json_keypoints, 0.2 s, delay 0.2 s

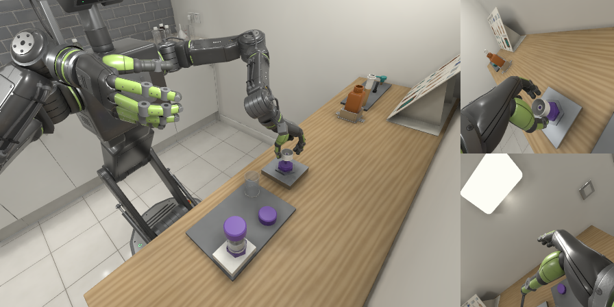R 499 -120 1314, 55 80 -22, 81 -58 -11, 96, tips 15 -12 123, 21 106 124, 4 106 125, -13 107 122, -28 104 102. L 561 228 957, 0 0 -100, -52 -85 0, 51, tips 15 -14 124, 24 -80 126, 6 -80 125, -10 -40 66, -21 -39 60. Base. Camera 801 -327 1452, -51 57 -64, 78 63 -7
{"right": {"points": [432.2, -216.6, 1340.3, 451.9, -86.2, 1320.7, 545.3, -153.8, 1308.1], "thumb": [14.9, -12.1, 123.1], "index": [21.1, 105.6, 124.2], "middle": [3.9, 106.3, 125.3], "ring": [-12.6, 106.7, 121.6], "little": [-28.2, 104.4, 102.2]}, "left": {"points": [561.4, 228.0, 1077.0, 542.5, 197.0, 957.2, 579.7, 258.0, 956.9], "thumb": [15.4, -13.6, 124.3], "index": [23.5, -80.2, 125.6], "middle": [6.1, -79.9, 125.1], "ring": [-10.0, -40.0, 66.0], "little": [-21.5, -39.0, 59.8]}, "base": [0.0, 0.0, 0.000]}

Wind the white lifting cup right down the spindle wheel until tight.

{"right": {"points": [432.4, -216.9, 1340.0, 451.9, -86.5, 1320.3, 545.4, -154.1, 1307.8]}, "left": {"points": [560.5, 225.7, 1075.9, 567.1, 191.3, 955.7, 551.2, 261.0, 956.2], "thumb": [15.5, -13.7, 124.3], "index": [23.6, -80.4, 125.6], "middle": [6.1, -79.9, 125.0], "ring": [-10.0, -40.0, 65.2], "little": [-21.3, -39.0, 59.9]}, "base": [0.1, 0.0, 0.000]}
